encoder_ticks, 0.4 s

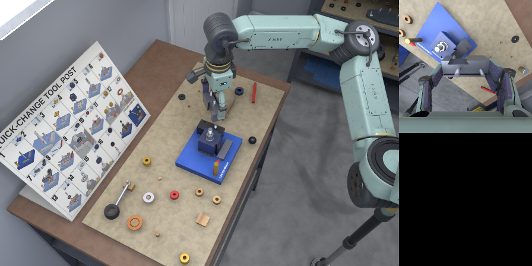R joints 61 114 -75 99 -64 99 -4, 692 -51 165, 0 -1 -100, 73 -68 1, 86. Torso joints 584. Base. Camera 421 551 906, 28 -53 -80, -87 -48 1
2745,3348,1190,3178,1321,3179,2003,86,584,0,0,2048

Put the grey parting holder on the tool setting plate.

2760,3390,1288,3225,1404,3226,2466,77,584,0,0,2048
